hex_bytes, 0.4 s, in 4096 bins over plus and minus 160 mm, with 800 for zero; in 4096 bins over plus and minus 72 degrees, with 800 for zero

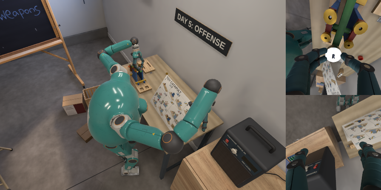R 302 775 525, 0 100 0, -9 0 100, 126, tips 0 -75 146, 12 74 147, -12 74 147. L -37 998 1224, 18 91 -37, 77 11 63, 33, tips 0 27 145, 12 -23 147, -12 -23 146. Base. Camera 1204, 0 75 66, 100 1 0

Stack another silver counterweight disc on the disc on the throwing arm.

8008008008008008000008008008008008008008008008007FC7FB827800800800DAD80087C8258007998228007AF81C800800800
